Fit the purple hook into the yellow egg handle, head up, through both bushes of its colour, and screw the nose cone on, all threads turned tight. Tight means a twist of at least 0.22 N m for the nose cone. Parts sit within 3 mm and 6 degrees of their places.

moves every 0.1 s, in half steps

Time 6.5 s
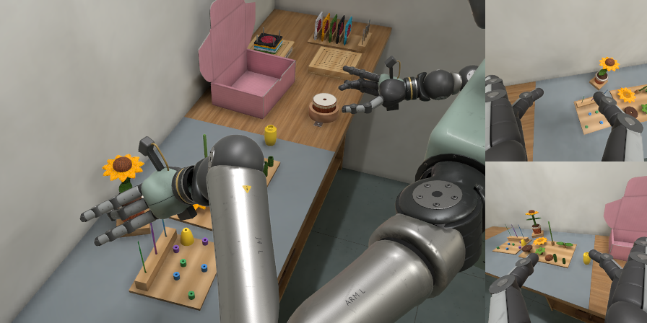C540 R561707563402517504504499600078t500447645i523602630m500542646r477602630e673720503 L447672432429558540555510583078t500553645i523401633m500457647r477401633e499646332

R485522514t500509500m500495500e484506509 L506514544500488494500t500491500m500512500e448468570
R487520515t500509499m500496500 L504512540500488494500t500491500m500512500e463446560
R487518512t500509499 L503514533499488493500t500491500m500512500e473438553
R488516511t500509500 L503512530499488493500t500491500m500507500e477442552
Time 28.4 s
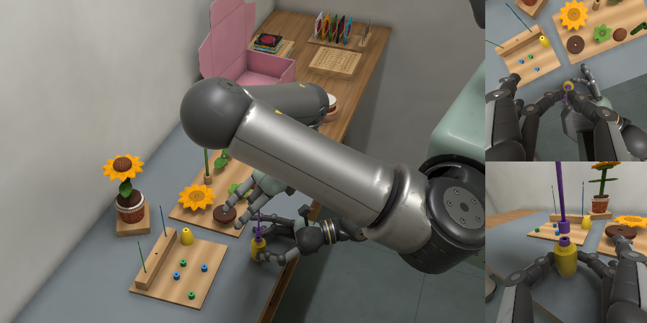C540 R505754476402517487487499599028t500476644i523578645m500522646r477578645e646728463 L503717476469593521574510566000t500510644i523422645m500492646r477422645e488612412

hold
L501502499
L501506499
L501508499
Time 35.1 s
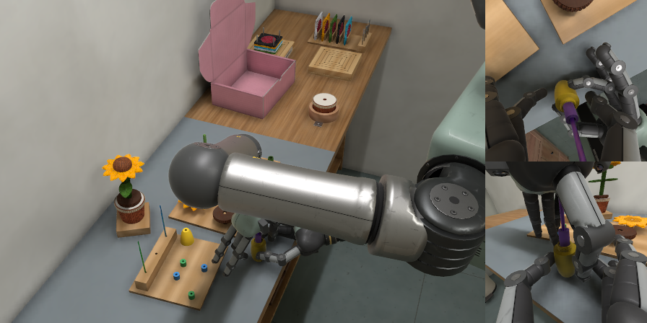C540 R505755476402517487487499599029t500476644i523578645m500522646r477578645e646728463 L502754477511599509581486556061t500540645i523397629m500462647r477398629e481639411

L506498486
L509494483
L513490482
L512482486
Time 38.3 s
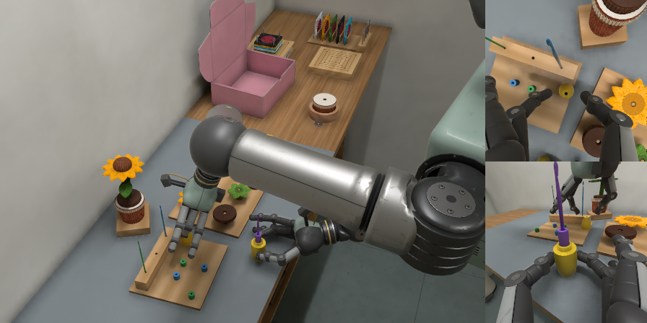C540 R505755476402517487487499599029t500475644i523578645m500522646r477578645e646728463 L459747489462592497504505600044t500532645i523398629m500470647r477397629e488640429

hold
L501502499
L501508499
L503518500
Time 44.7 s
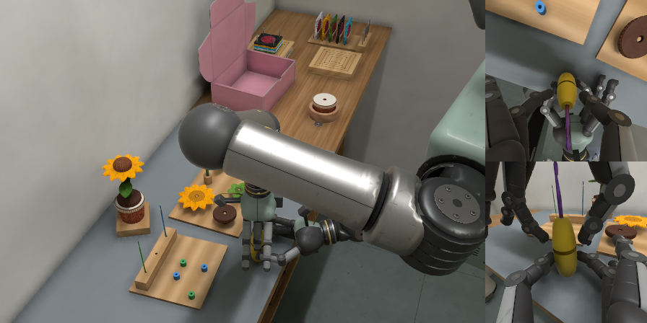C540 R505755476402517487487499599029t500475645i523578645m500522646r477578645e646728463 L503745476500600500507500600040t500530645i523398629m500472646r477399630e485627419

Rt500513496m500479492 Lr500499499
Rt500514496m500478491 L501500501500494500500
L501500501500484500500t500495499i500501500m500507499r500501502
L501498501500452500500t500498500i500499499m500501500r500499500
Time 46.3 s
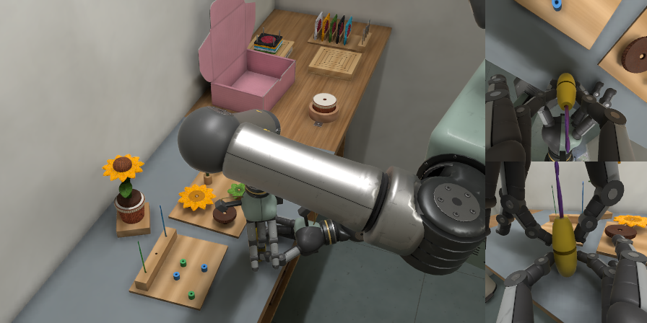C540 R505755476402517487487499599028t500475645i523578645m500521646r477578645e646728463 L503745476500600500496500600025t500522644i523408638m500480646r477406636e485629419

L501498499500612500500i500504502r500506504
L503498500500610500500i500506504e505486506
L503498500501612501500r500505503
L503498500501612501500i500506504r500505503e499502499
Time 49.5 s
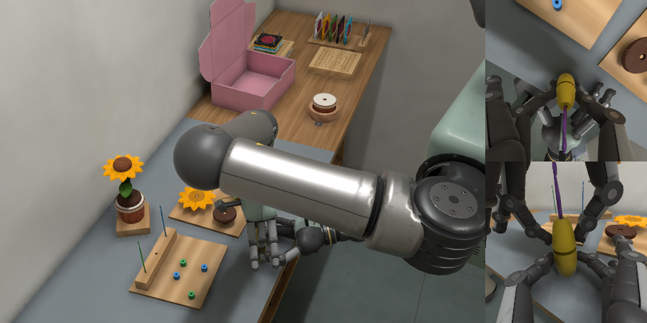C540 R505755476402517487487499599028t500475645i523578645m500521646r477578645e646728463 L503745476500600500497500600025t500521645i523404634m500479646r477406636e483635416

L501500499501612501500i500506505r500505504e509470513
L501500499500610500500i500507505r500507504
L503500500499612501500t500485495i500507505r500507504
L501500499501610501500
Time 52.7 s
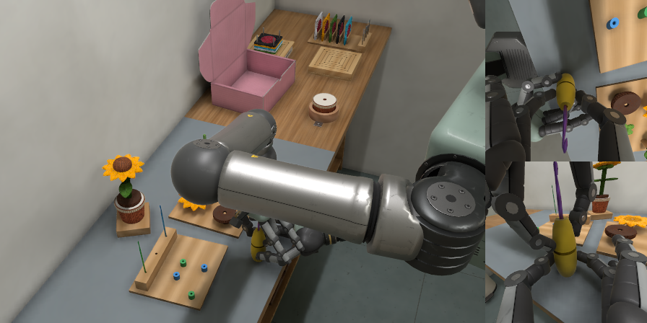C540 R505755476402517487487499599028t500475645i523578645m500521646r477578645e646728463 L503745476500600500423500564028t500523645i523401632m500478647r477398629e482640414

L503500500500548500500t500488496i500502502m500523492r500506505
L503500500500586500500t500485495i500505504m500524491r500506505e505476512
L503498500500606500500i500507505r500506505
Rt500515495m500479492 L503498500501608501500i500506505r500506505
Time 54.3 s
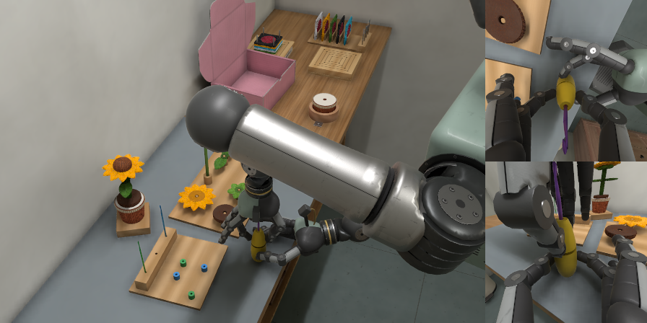C540 R505755476402517487487499599028t500475645i523578645m500521646r477578645e646728463 L503745476500600500599500486029t500524645i523415642m500477647r477417643e488622422

L501500499500452500500t500501500m500500499
L500498500500414500500t500503500m500499500
L500500500499394499500t500504500m500498500
L500498500500392500500t500503500
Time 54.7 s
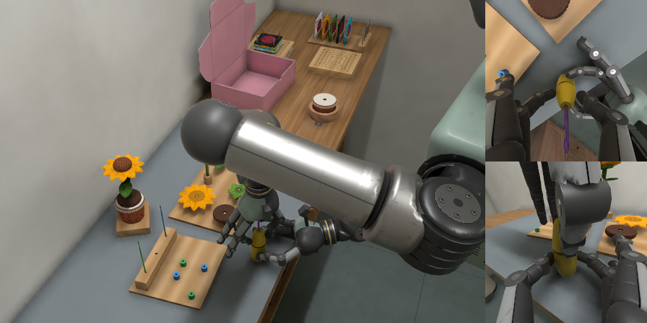C540 R505755476402517487487499599028t500475645i523578645m500521646r477578645e646728463 L503745476500600500588500548033t500526645i523415642m500476647r477417643e486626420

L501498499500388500500t500501500i500498499r500499499
L501498499501390499500i500496497r500495498e491526487
L501500501500390500500i500490493r500488493
L501498501500390500500t500501500m500499500r500487491
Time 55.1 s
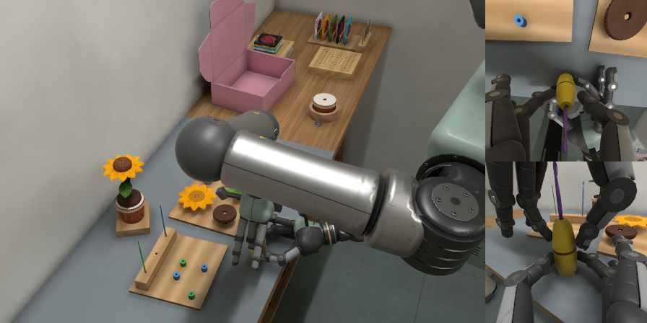C540 R505755476402517487487499599028t500475645i523578645m500521646r477578645e646728463 L503745476500600500525500597034t500527645i523409638m500475647r477409639e484632417

L501498501500388500500i500489492r500492494
L501498499500390500500t500499500i500490492m500502500r500490492
L501500499500390500500t500496500m500505500e495522491
L500500500500392500500
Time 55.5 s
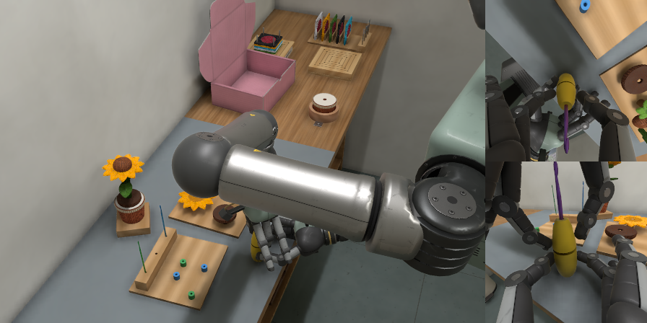C540 R505755476402517487487499599028t500476645i523578645m500521646r477578645e646728463 L503745476500600500446500584031t500526645i523398630m500477647r477400632e482638415

L500498500500416500500t500496500m500506500
L501498501500450500500t500496500m500500499
L503498500500484500500t500496500m500500499
L503498500500508500500t500499500m500505499
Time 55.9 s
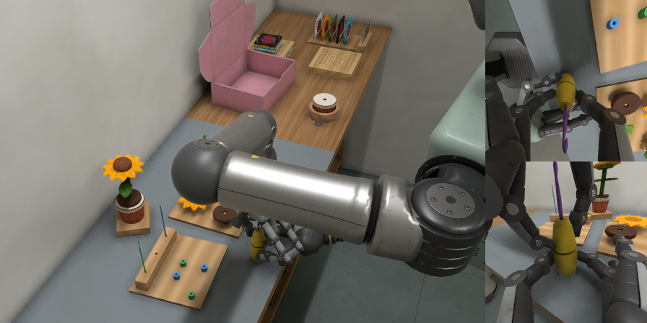C540 R505755476402517487487499599028t500476645i523578645m500522646r477578645e646729463 L502745476500600500423500564028t500523645i523398630m500477647r477398630e482641414

L503500500500548500500t500494498i500502501m500515496r500501501
L503500500500586500500t500489496i500505504m500523492r500504503e505478512
L503498500500606500500t500486494i500508506m500525490r500507506
L503500500501612501500t500485495i500507505r500507506
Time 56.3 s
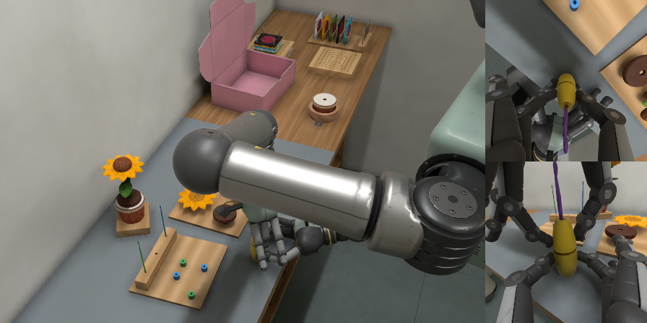C540 R505755476402517487487499599028t500476645i523578645m500522646r477578645e646728463 L503745476500600499476501597025t500522644i523407637m500480646r477403634e483637416

L503500500501612501500i500504503m500523491r500506505
L501498499500610500500i500501501r500506505e508472512
L503500500500610500500
L503500500501612501500
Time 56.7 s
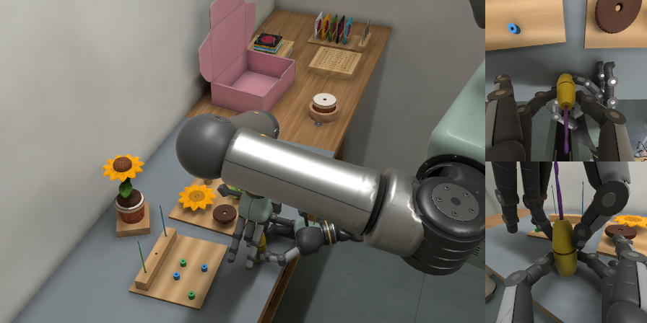C540 R505755476402517487487499599028t500476645i523578645m500522646r477578645e646728463 L503745476500600500555500583025t500522645i523411640m500480646r477410639e484631418

L503500500501610501500i500501500r500503502
L503500497500610500500e512472516
L503500497499612501500
L503500500499610501500t500488496i500502501m500520493r500502501
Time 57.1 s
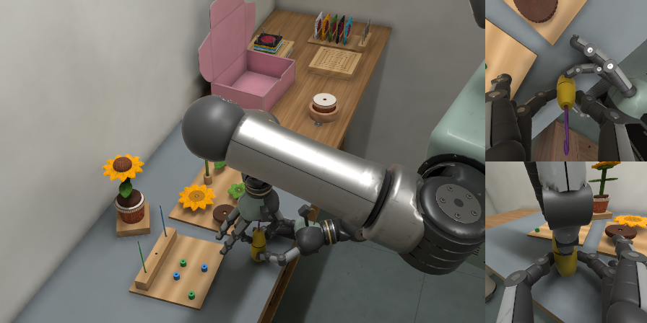C540 R505755476402517487487499599028t500476645i523578645m500522646r477578645e646728463 L503745476499600500599501515025t500522645i523412640m500480646r477412640e487625421

L503500500500582500500t500495499i500501501m500509498r500501500
L501500499501548499500t500501500i500499500m500500501r500499499
L503500497500524500500i500499500m500499500
Lt500501500
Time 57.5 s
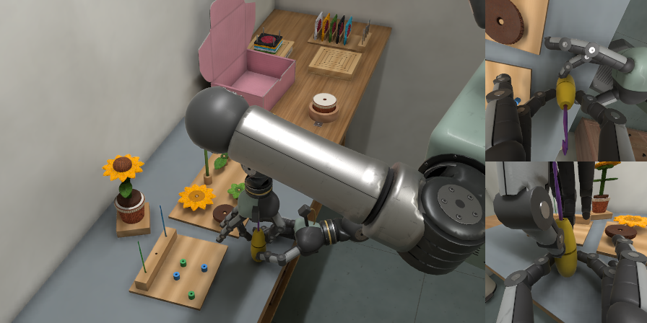C540 R505755476402517487487499599028t500476645i523578645m500522646r477578645e646728463 L503745476500600500598500482028t500523645i523411640m500477647r477412640e488622422

L501500499500500500500t500501500m500500499
Lt500503500m500499499
Lt500505500i500499499m500497500
Lt500504500m500497500
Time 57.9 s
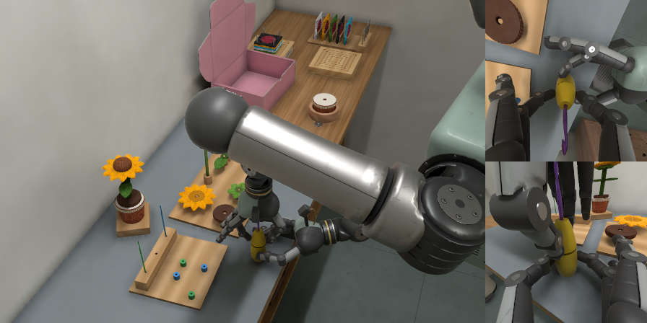C540 R505755476402517487487499599028t500476645i523578645m500522646r477578645e646728463 L503745476500600500599500483033t500526645i523412641m500475647r477412640e488622422

L501498501500496500500t500502500i500498499
L501498501500488500500i500492495r500494496
L500498500500462500500i500493495r500490493
L501498499500424500500i500490492r500489492
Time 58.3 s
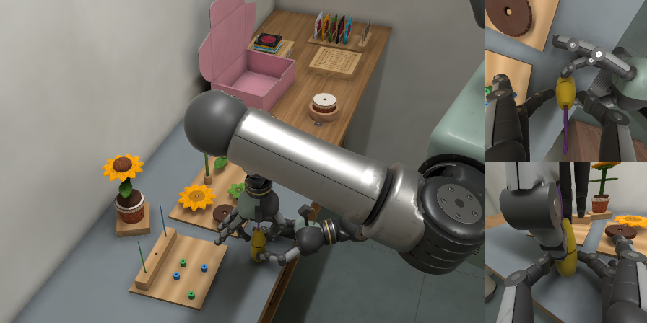C540 R505755476402517487487499599028t500476645i523578645m500522646r477578645e646728463 L503745476500600500600500503036t500527645i523409639m500474647r477405635e487623422

L501500499500398500500i500491493r500492493
L500500500500390500500i500492494r500495495e489524488
L500498500500390500500r500497497
L500498500500388500500i500496496
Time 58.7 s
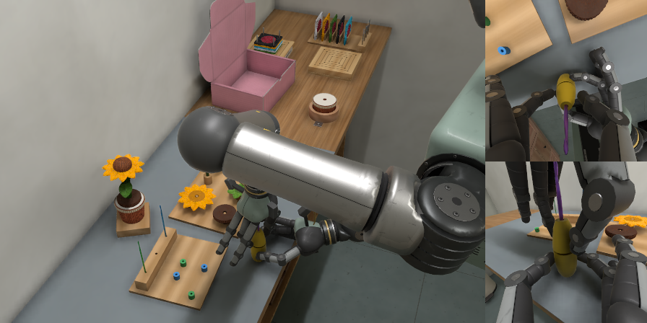C540 R505755476402517487487499599028t500476645i523578645m500522646r477578645e646728463 L502745476500600500566500575036t500527645i523401633m500474647r477402633e485629419

L501500499500390500500i500496496
L503498500500388500500
L501498501500390500500t500497500m500504500
L501498499500390500500t500495500m500505500e495524491
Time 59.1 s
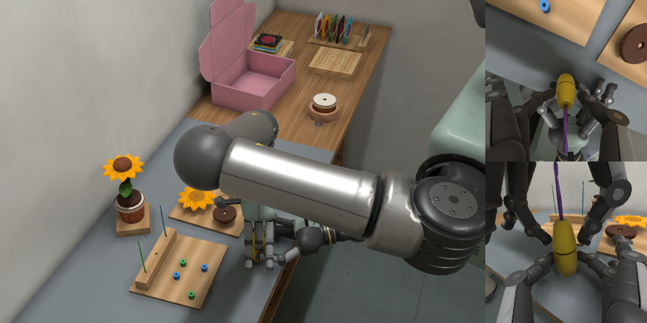C540 R505755476402517487487499599028t500476645i523578645m500522646r477578645e646728463 L503745476500600500489500599034t500526645i523402633m500475647r477401632e483635416

L501500499500406500500m500505500
L500498500500440500500t500495500m500505500
L500498500500474500500t500499500m500501500
L503500500500500500500t500495498i500497497m500509497r500497498
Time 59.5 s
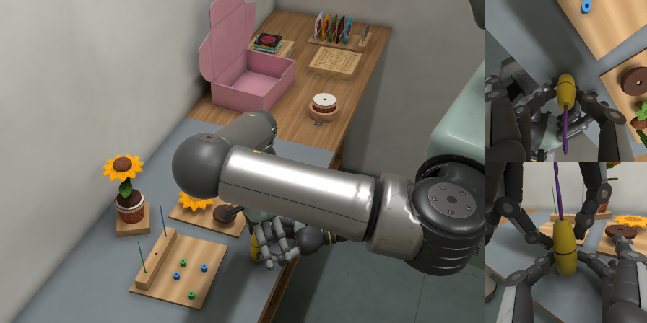C540 R505755476402517487487499599028t500476645i523578645m500522646r477578645e646728463 L502745476500600500453500588028t500523645i523402633m500477647r477401632e482638415

L503500500500536500500t500490496i500499500m500518493r500501500
L503498500500576500500t500485494i500503502m500524490r500504503e504478507
L503498500500602500500t500486495i500505504r500506505
L503498500500610500500i500506505r500506505
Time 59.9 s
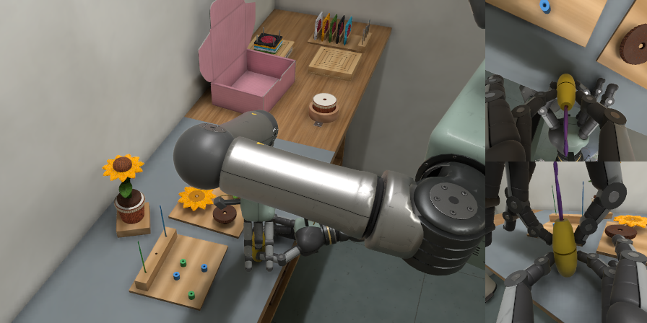C540 R505755476402517487487499599028t500476645i523578645m500522646r477578645e646728463 L502745476500600499510501600025t500522644i523405636m500480646r477404635e483635416

L503498500501612501500i500507505r500507505
L503498500501612501500r500506504e509470513
L504498499500610500500r500505503
L504500499500612500500i500504502r500506503
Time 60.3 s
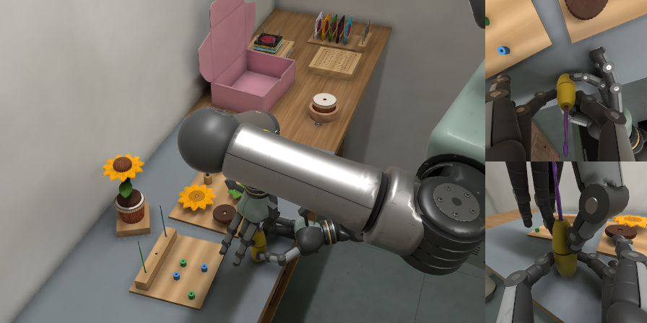C540 R505755476402517487487499599028t500476645i523578645m500522646r477578645e646728463 L503745476500600500580500560025t500522644i523411640m500480646r477411640e485629419

L501500499501614501500
L501500499501610501500i500504502r500506503e514470515
L503498497500592500500t500493498i500501500m500511497r500501501
L503498497499560501500t500499500i500498499m500501500r500497498
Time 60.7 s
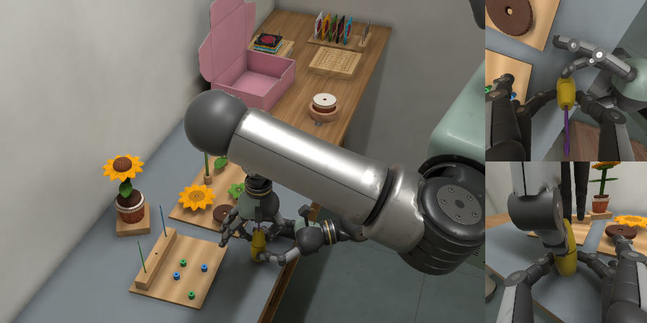C540 R505755476402517487487499599028t500476645i523578645m500522646r477578645e647728463 L503745476500600500600500491025t500522644i523415642m500479646r477416642e488623422

L501500499500528500500t500501500m500499500r500496498
L501500499500500500500t500501500
L501500499500464500500t500501500m500500499
L500498500500424500500t500502500
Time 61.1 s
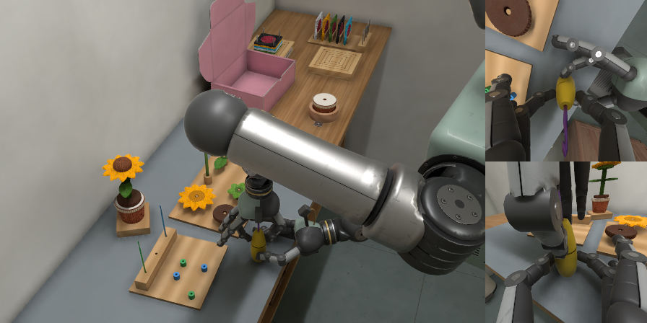C540 R505755476402517487487499599028t500476645i523578645m500522646r477578645e646728463 L503745476500600500600500503029t500523645i523412640m500477646r477412640e488623422

L500498500500398500500t500503500m500498500
L500498500500388500500t500504500
L503500500500388500500t500502500i500498499r500498499
L500498500500388500500i500492494r500492494
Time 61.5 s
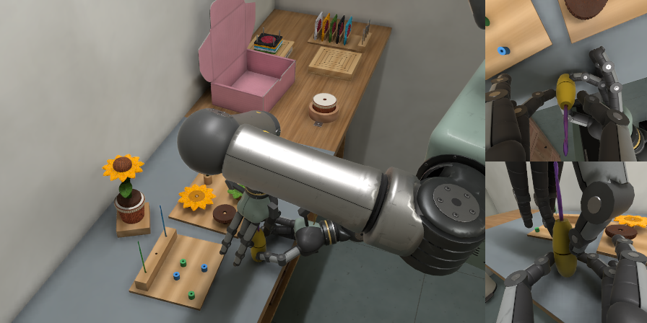C540 R505755476402517487487499599028t500476645i523578645m500522646r477578645e646728463 L503746476499600500566501575034t500527645i523411640m500475646r477411640e485630419

L501498499500388500500t500501500i500489492m500499500r500489492e493524493
L501498499501386499500i500490492r500489492
L501498501501390499500t500497500i500491493m500503500r500491493
Rm500479493 L501500501499390499500t500496500m500504500
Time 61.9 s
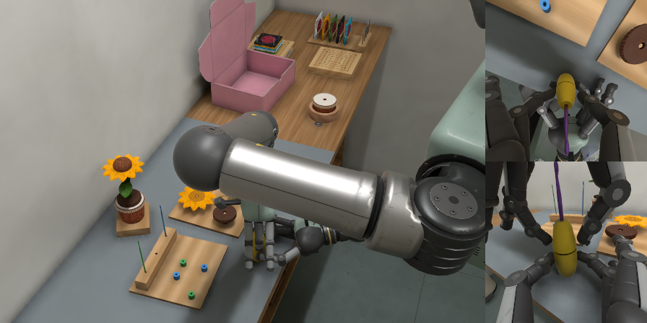C540 R505755476402517487487499599028t500476645i523578645m500522646r477578645e646728463 L503745476500600500489500599033t500526645i523399631m500476646r477399630e483635416

L500500500499408499500m500504500
L501498499500440500500t500496500m500504500e500508500
L503498500501474501500t500496500m500499500
L503498500500500500500t500498500m500504499
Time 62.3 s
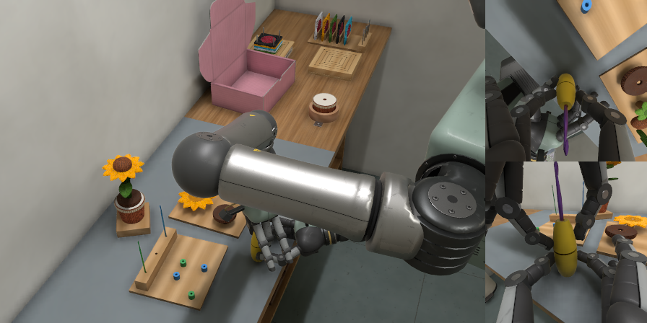C540 R505755476402517487487499599028t500476644i523578645m500522646r477578645e646728463 L503745476500600500453500588028t500523645i523397629m500477647r477399630e482638415

L503500500500536500500t500493498i500502502m500513496r500501501
L503500500499576501500t500488495i500506505m500521492r500504504
L503498500500602503500t500486494i500508506m500522491r500507506
L503498500500612500500t500485495i500507506m500522492r500508506
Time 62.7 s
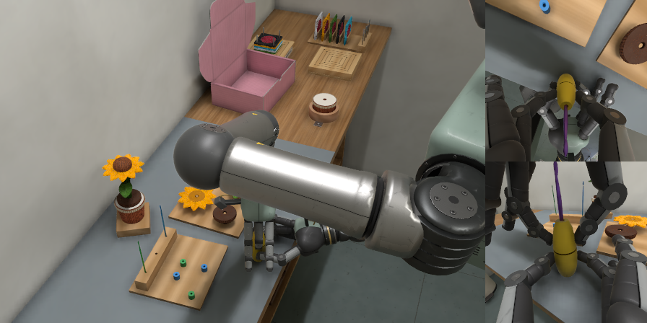C540 R505755476402517487487499599028t500476644i523578645m500522646r477578645e646728463 L503746476499600500510500600025t500522644i523404635m500480646r477403634e483635417

L501498499500610500500i500506505r500506505e509470513
L501498499500612500500i500507505r500506504
L503498500501614501500r500506504
L504500499501612501500
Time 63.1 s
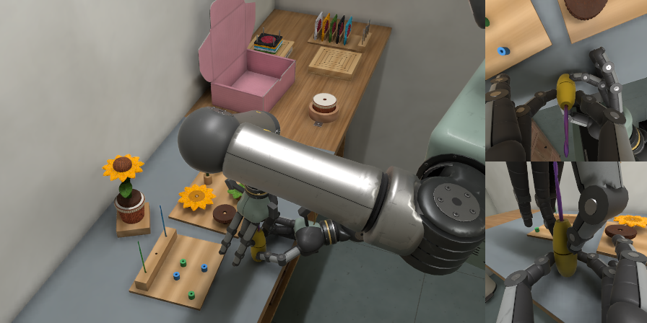C540 R505755476402517487487499599028t500476644i523578645m500522646r477578645e646728463 L502745476499600500580500560025t500522644i523411640m500480646r477411640e485629419

L503500497500612500500i500504502r500505503
L501500499500610500500i500504502m500522491r500504502
L501500499500594500500t500493498i500501501m500512497r500501501e514476517
L504500499500560500500t500499500i500498499m500500501r500497499
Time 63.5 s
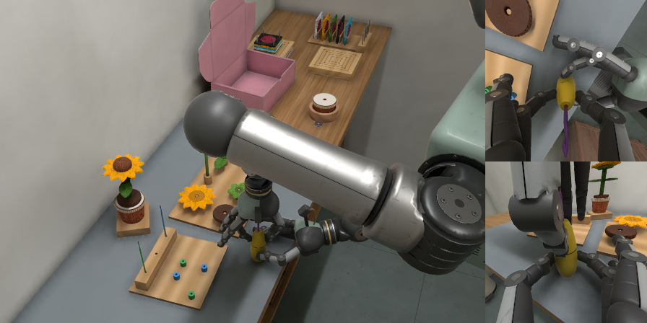C540 R505755476402517487487499599028t500476644i523578645m500522646r477578645e646728463 L502745476500600500600500491025t500522645i523413641m500479647r477413641e487624422

L503498500500530500500t500501500m500499500
L501500499
Lt500501500i500499499m500500499
Lt500502500
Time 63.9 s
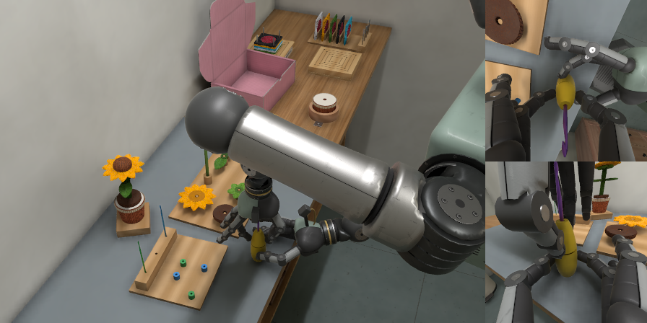C540 R505755476402517487487499599028t500476644i523578645m500522646r477578645e646728463 L503746476500600500598500483029t500523645i523412640m500477646r477413641e488623422

Lt500504500m500498500
Lt500504500m500497500
L501498499500496500500
L501498499500488500500t500501500i500498499m500499500r500498498
L501498501500458500500i500492495r500489492
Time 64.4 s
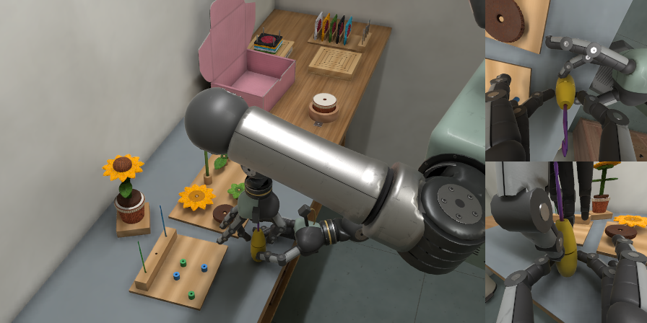C540 R505755476402517487487499599028t500476644i523578645m500522646r477578645e646728463 L503746476500600500599500487035t500527645i523411640m500474646r477413642e488623422

L501498501500420500500i500489492r500490493
L500498500500398500500t500501500i500491493
L499498499500390500500
L501500499500388500500i500496497r500496496
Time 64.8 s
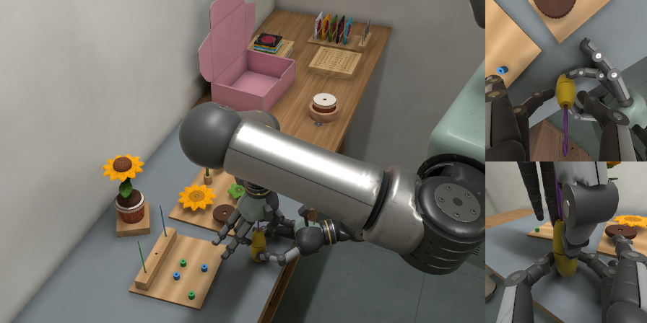C540 R505755476402517487487499599028t500476644i523578645m500522646r477578645e646728463 L502745476500600500585500553035t500527645i523403634m500474646r477404635e485628419

L503500500500388500500r500496496e493522493
L503498500500390500500i500496496r500494494
L501498499500390500500i500497497r500492493
L500498500500388500500
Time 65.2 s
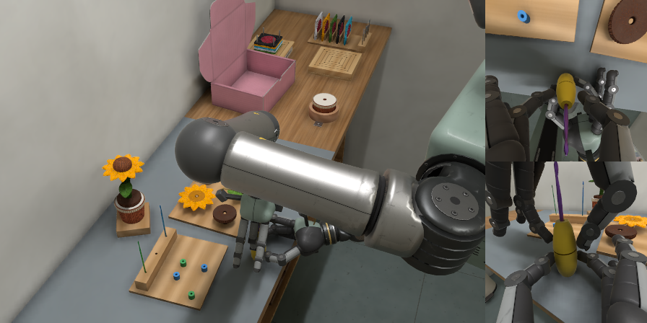C540 R505755476402517487487499599028t500476644i523578645m500522646r477578645e646728463 L503746476500600500518500598036t500528645i523399631m500474646r477402634e483634417

L500498500500390500500r500495495
L500498500501390499500t500496500m500504500
L501500501501390499500t500495500m500505500
L503500500499410499500e497516497
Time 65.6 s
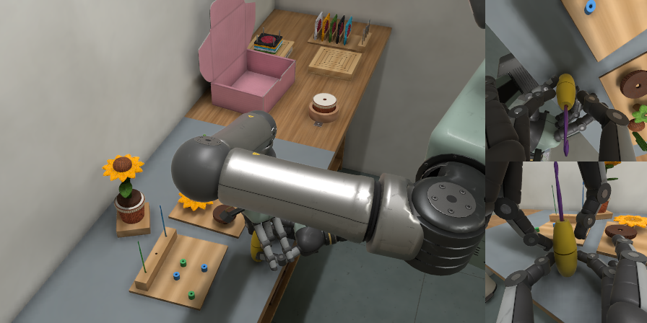C540 R505755476402517487487499599028t500476644i523578645m500522646r477578645e646728463 L503746476500600500440500580031t500525645i523398629m500477646r477401632e482640414

L501498499500446500500t500495500m500501500
L501498499500478500500t500499500m500502500
L503498500500502500500t500494498i500503502m500511497r500498498
L503498500500540500500t500489496i500506505m500519493r500501501
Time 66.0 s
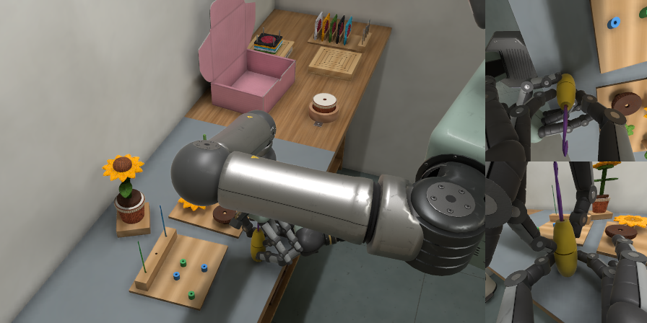C540 R505755476402517487487499599028t500476644i523578645m500522646r477578645e646728463 L503746476500600500423500564027t500523645i523398630m500478647r477402633e482641414

L503500500499580501500t500486495i500506505m500523491r500504503
L503500500499604501500i500506505m500521491r500505504
L503498500501612501500t500485495i500506505m500522492r500506504e505472509
L503498500501612501500i500507505r500506504
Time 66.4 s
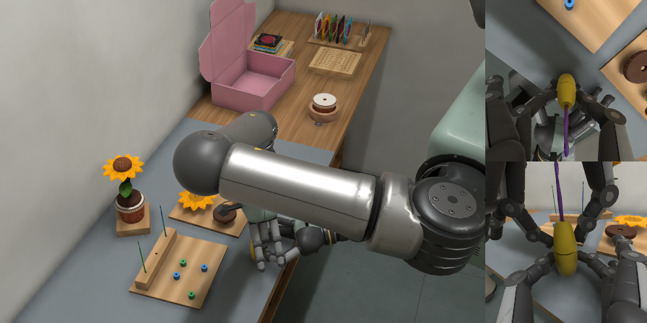C540 R505755476402517487487499599028t500476644i523578645m500522646r477578645e646728463 L503746476500600500482500598025t500522644i523405635m500480646r477407637e483636416

L501500499500610500500i500507504
L503500500500610500500i500507504r500505503
L503500500500612500500i500507504r500505503e509468513
L504500499500610500500i500507504r500505503
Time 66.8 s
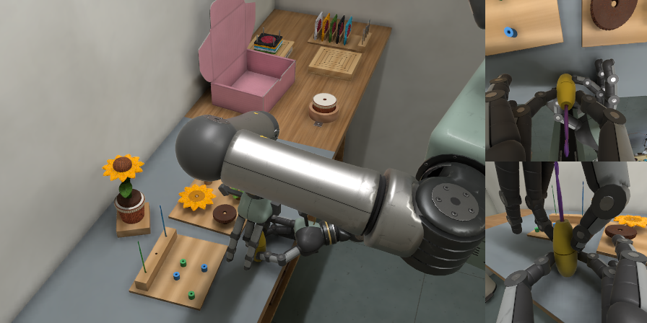C540 R505755476402517487487499599028t500476644i523578645m500522646r477578645e646728463 L502746476500600500560500580025t500522644i523413641m500480646r477413641e484631418

L503500497501610501500i500507504m500522491r500504502
L501500499501610501500i500507503
L501500499500612500500t500486495m500521492r500502501
L501500499500590500500t500493498i500501500m500510497r500499500
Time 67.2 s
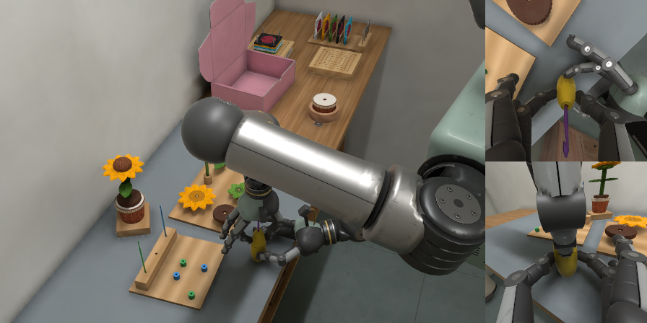C540 R505755476402517487487499599028t500476644i523578645m500522646r477578645e647728463 L502746476500600500600500510025t500522644i523422645m500480646r477417643e487625421

L503500500500556500500t500501500i500496498m500501500
Lm500499500
L501500499500496500500t500501500
L501500499500462500500t500501500
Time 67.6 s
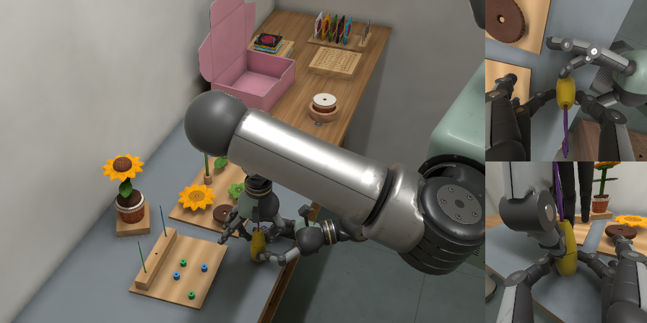C540 R505755476402517487487499599028t500476644i523578645m500522646r477578645e646728463 L503746476500600500599500487028t500523645i523418643m500477647r477416643e487624422

L501500499500422500500t500502500m500499500e492516491
L501498499500400500500t500504500m500498500
L501498499500394500500t500504500m500498500
L500498500500392500500t500502500
